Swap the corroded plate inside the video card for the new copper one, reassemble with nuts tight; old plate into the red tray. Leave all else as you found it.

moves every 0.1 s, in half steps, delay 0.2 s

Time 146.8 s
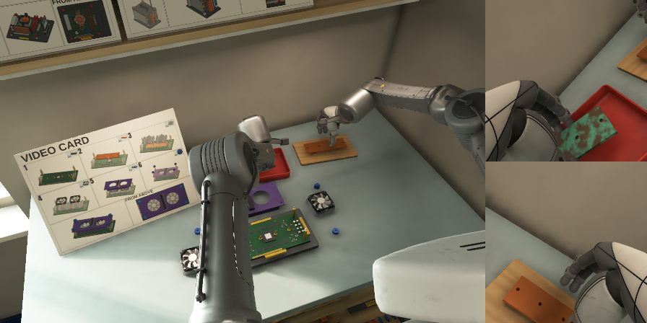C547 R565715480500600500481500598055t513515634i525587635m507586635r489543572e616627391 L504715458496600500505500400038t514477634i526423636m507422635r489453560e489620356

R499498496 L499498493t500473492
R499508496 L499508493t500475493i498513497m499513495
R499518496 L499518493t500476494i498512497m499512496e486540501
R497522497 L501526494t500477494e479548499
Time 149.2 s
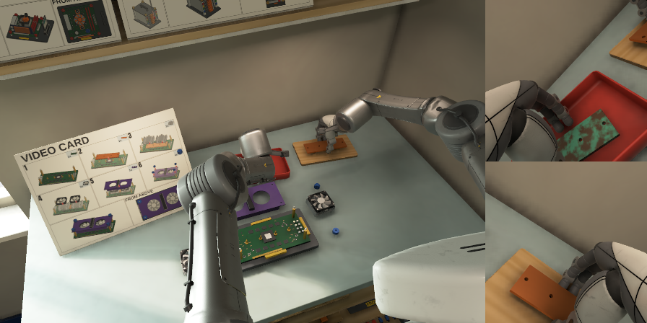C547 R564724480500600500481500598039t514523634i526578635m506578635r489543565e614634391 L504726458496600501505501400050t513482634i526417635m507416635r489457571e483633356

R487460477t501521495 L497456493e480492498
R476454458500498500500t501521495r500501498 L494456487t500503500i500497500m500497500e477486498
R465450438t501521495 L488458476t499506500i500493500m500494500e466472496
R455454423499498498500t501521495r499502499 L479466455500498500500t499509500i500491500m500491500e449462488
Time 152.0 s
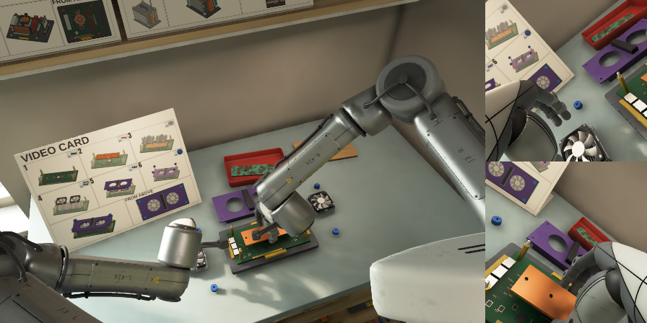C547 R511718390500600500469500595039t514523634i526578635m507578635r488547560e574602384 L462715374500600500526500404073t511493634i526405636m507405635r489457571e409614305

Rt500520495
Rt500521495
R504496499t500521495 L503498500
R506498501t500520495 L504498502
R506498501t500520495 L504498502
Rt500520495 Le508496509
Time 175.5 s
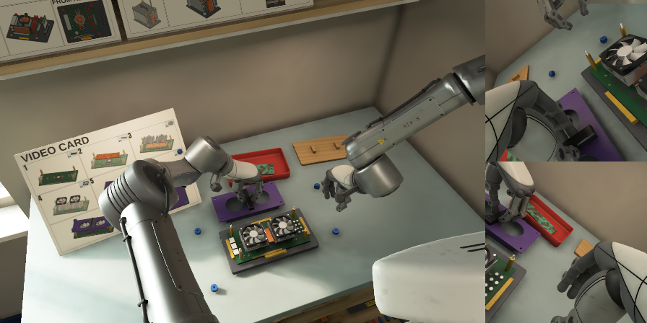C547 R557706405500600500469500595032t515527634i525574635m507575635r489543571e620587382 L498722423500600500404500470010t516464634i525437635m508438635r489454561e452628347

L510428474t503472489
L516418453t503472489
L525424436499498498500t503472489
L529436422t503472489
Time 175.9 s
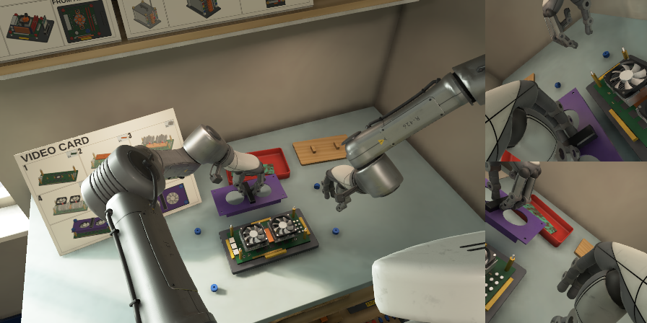C547 R557706405500600500469500595032t515527634i525574635m507575635r489543571e620587382 L500709419500600500405500470010t516464634i525437635m508438635r489453560e449617345

L533456411t503472489
L535478407497500497500t503472489
L532508415t503472489
L527534432t503472489
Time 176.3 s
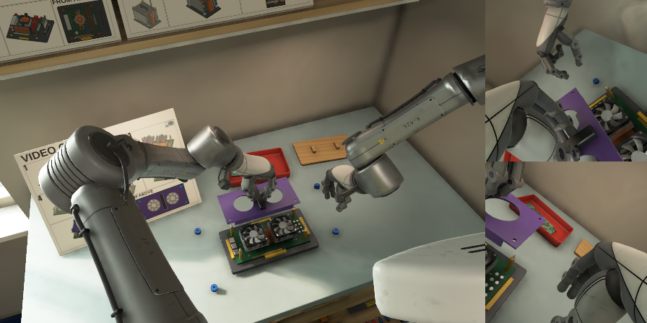C547 R557706405500600500469500595032t515527634i525574635m507575635r489543571e620587382 L507697402500600500405500469010t516464634i525437635m508438635r489453560e443600338

L516542456497500500500t503472488
L506534482t503472489
L501518494t503472489
L500504497t503472489m498515493
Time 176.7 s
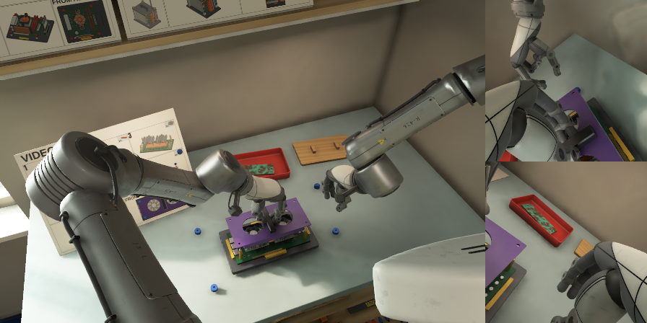C547 R557706405500600500469500595032t515527634i525574635m507575635r489543571e620587383 L511704390501600499405501469010t516464634i525437635m508437636r489453560e439600335

Lt503472489
Lt503472489
Lt502472489
L502502499502500499500t502472489
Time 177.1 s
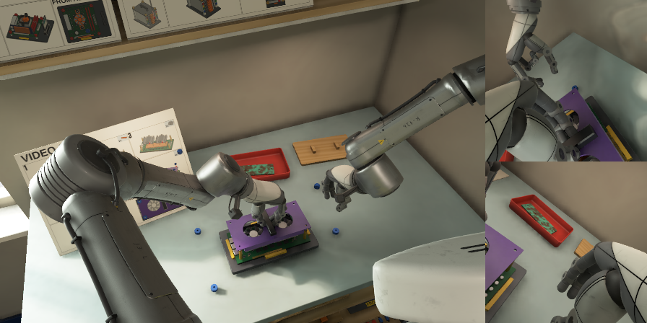C547 R557706405500600500469500595032t515527634i525574635m507575635r489543571e620587383 L512706390501600499405501469010t516464634i525437635m508437636r489453560e439602336

L503504500503502500500t502472489
L502506499t502472489
L502506499t502472489
L500508497t502472489
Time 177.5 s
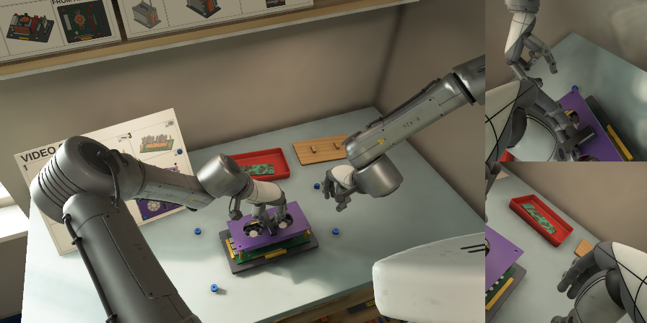C547 R557706405500600500469500595032t515527634i525574635m507575635r489543571e620587383 L512706390501600500405501470010t516464634i525437635m508438636r489453560e439603336

L499506498t502472489
L499506498t502472489
L500506497t502472489
L500504497t502472489
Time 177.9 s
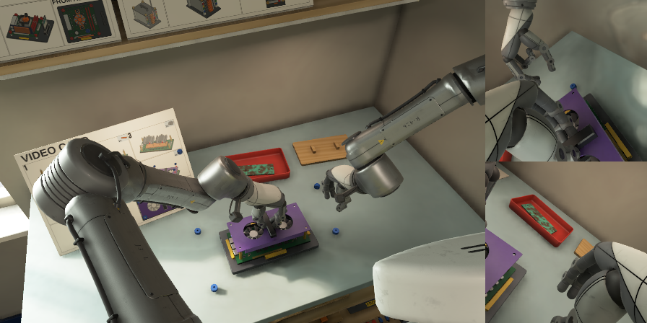C547 R557706405500600500469500595032t515527634i525574635m507575635r489543571e620587383 L512708390501600500405501470010t516464634i525437635m508438636r489453560e439605337

Lt502472489
Lt502472489
Lt502472489
Lt502472489
L502500499t502472489
L502504499t502476491i498512496m498513494
L500506497t500490497i499505498m499505498
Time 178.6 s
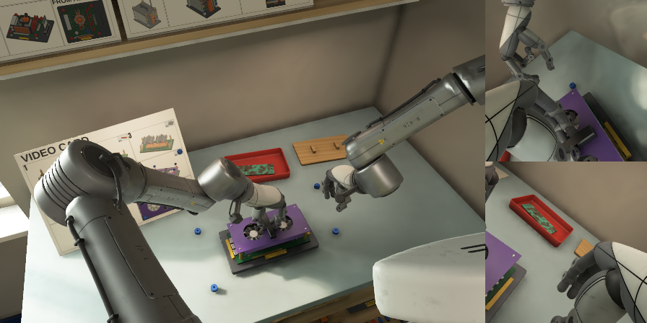C547 R557706405500600500469500595032t515527634i525574635m507575635r489543571e620587383 L512710390501600500405501470010t516464634i525437635m508438636r489453560e439606337

Lt500501500i500500499m501500500
Li500499500m501499500
hold
Lt500500499i500499500m500499499
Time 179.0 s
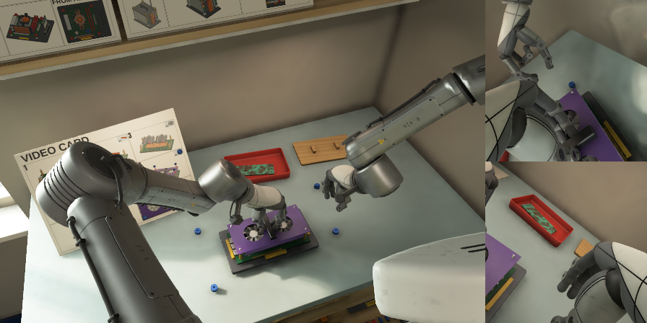C547 R557706405500600500469500595032t515527634i525574635m507575635r489543571e620587383 L512711390501600500405501470013t516466635i525436635m508437636r489453560e439607337

Lt500501500i500498500m500498500
Lt499505500i500494500m500493500r500501502
Lt499508500i500492500m500491500r500502506
Li500492500m499492500r500503507
Lt500503500r500502507
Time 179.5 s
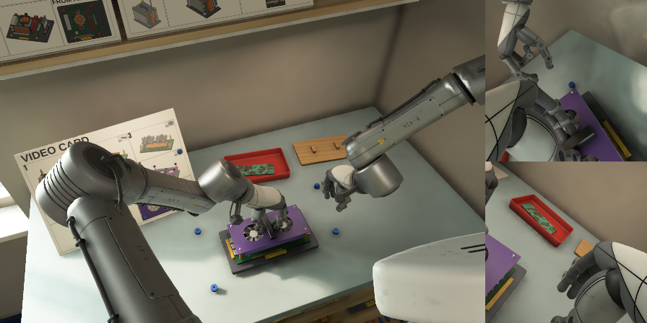C547 R557706405500600500469500595032t515527634i525574635m507575635r489543571e620587383 L512711390501600500405501470021t515469634i526431636m508431636r489454561e439607337

R500498497500502500500 Li500498500m499498500r500501505
R498504510500518500500 L500486497
R493510526500542500500 L500468497r500500502
R492514540500562500500 L491460492502502499500
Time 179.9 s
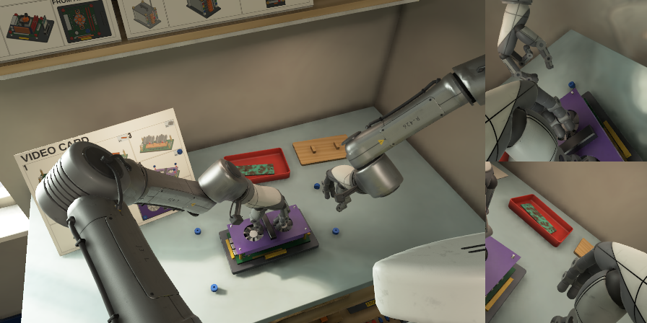C547 R557706406500600500471500596032t515527634i525574635m507575635r489543571e620587383 L512710390501600500405501470032t515474634i526425636m507425636r489456570e439607337

R491518549500576500500 L481460482500504500500
R488518551502580499500e430542518 L460468460500510500500
R488518551502582499500 L438480439500518500500
R486516553502582499500 L424496428498522501500
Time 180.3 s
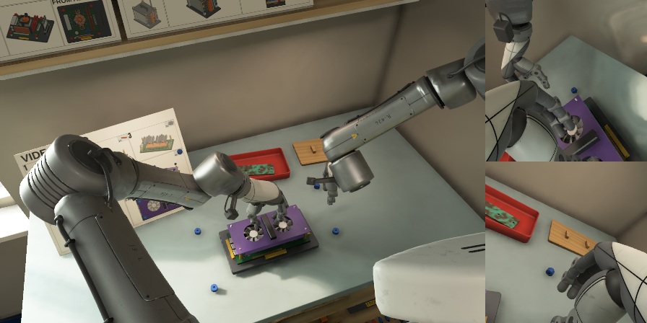C547 R555710415500600499520501598032t515527634i525574635m507575635r489543571e611594386 L509702388501600500404501472032t515474634i526425636m506425636r489456571e437601334

R488518551502582499500 L421510425498524501500
R489520553502582499500 L425524427498524501500
R490520554500580500500 L428536430498522501500
R492520553500580500500 L433548433497520503500
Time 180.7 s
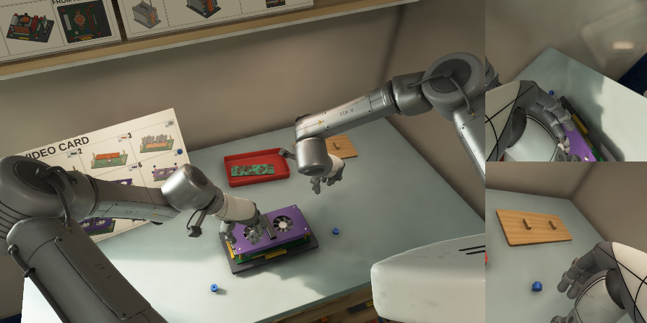C547 R552714427500600500575500567032t515527634i525574635m507575635r489543571e597605389 L493703372501600501401501488032t515474634i526425636m506425636r489456571e425599322

R493520555502580499500 L437558438497518503500e458556464
R494516546503566500500 L450558451498514501500e463566471
R494510533503550500500 L464552465498510501500
R499504518503530500500 L484530480498506501500
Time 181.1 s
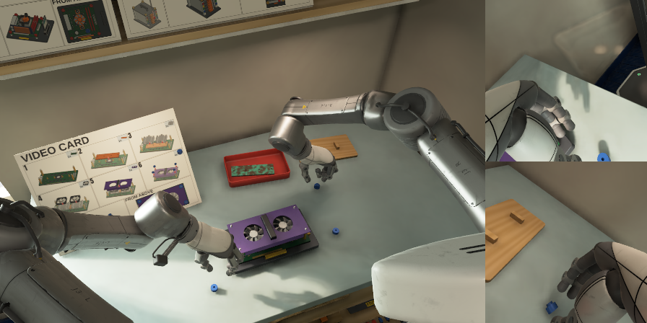C547 R550718439501600499599500512032t515527634i525575635m507575635r489543571e584624390 L478714359500600500400500503032t515474634i526425636m506425636r489456571e415606312

L498510491
R506498501
L503498497
hold
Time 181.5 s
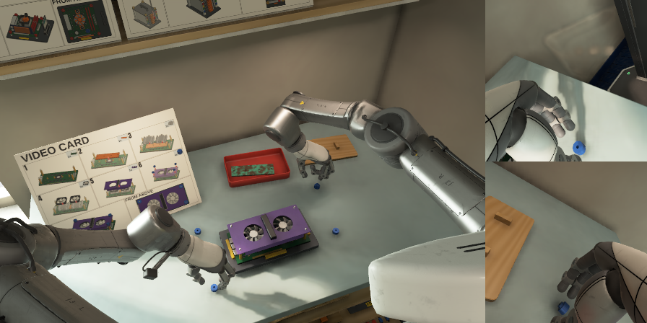C547 R549720443500600499600500493032t515527634i525574635m507575635r489543571e576634387 L475719355500600500400500506032t515474634i526425636m506425636r489456571e412612309

hold
hold
L503498500
hold
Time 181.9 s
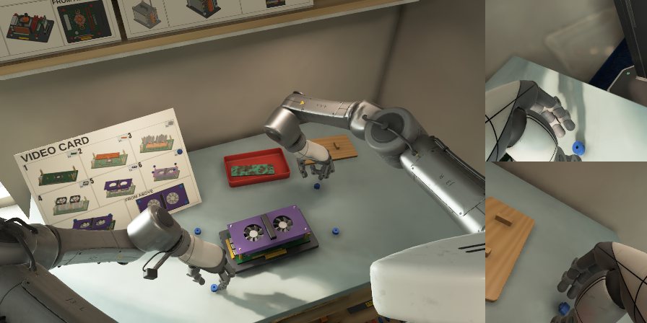C547 R549720443500600499600500493032t515527634i525574635m507575635r489543571e576634387 L475720355500600500400500506032t515474634i526425636m506425636r489456571e412612309

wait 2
Rt500499500i500501500
Rt499493501i499509502m500493496
Rt497482502i497518502m499478479
Rt496472501i494529501m499475462
Rt495472498i493525498m500483459
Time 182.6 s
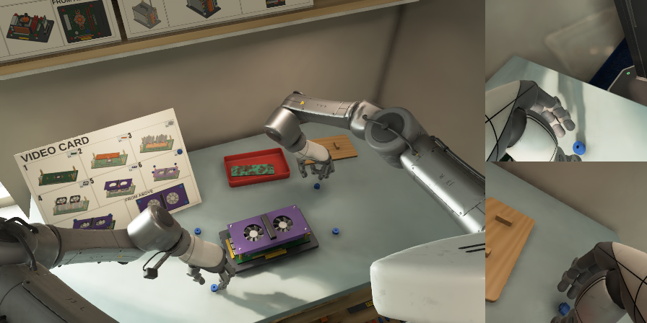C547 R549720443500600500600500493034t514525634i525577636m507573634r489543571e576634387 L475720355500600500400500506032t515474634i526425636m506425636r489456571e412612309

Rt497481497i494516497m501495469
Ri497507498
Rm501499493
Rm500499497
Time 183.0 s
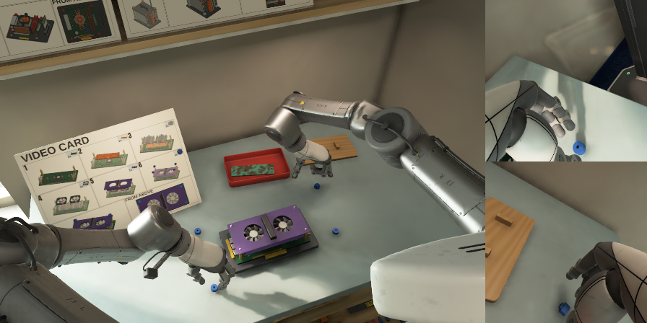C547 R549720443500600500600500493067t509493634i518606636m506548588r489543571e576634387 L475720355500600500400500506032t515474634i526425636m506425636r489456571e412612309

R502498496503502500500t500503500i499498500
R505498493506502501500t501507500i499495500
R507496492507504499500t502509501i500492500
R505496491510506500500t502510500i500494499
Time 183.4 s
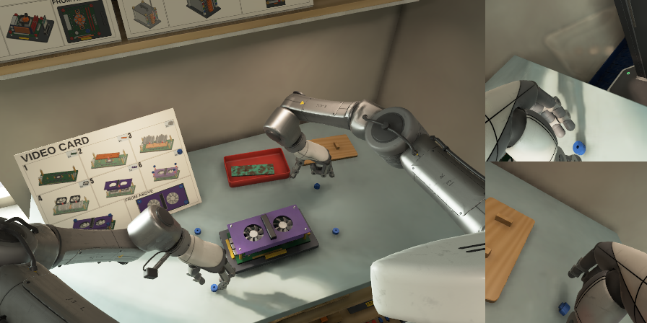C547 R549720443500600500600500493071t509491633i517609635m507547580r489543571e577633387 L475720355500600500400500506032t515474634i526425636m506425636r489456571e412612309

R507498489513506500500t502510500
R507498489514506499500t502511500i500495499
R506498488516508497500t502510500i500493500
R507496487517508496500t502511500i500490500
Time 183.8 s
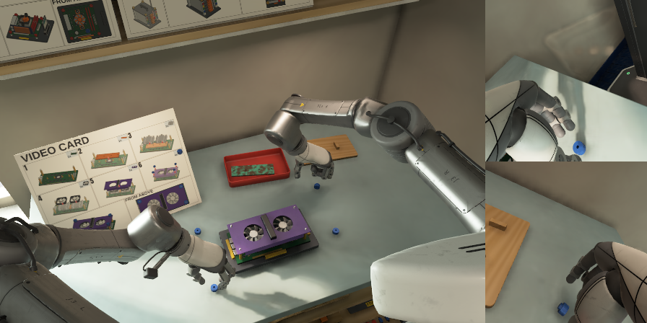C547 R550719442501600508599500489053t511504634i516598636m506547580r489543571e579630388 L475720355500600500400500506032t515474634i526425636m506425636r489456571e412612309

R507496487520508496500t502511500i500490500
R507498487520510496500t502510501i500489500
R507498487517510496500t501508501i500489500
R507496487517508496500t499498500i500498500
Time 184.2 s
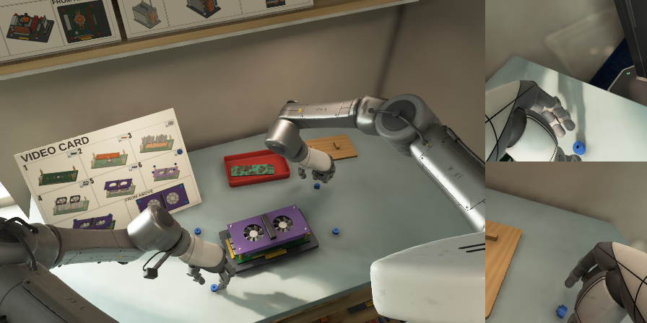C547 R550719440504597522599500483034t513517634i516588636m506547580r489543571e581626389 L475720355500600500400500506032t515474634i526425636m506425636r489456571e412612309

R506498488517508496500t500505499i501492499m500500498r500500499
R504498489515508496500t500500499i500497500m500501500r500500501
R504498489513506497500t501504500i500496500m500500501r500500501
R505498491510506497500t500505499i500495499m500500501r500501500
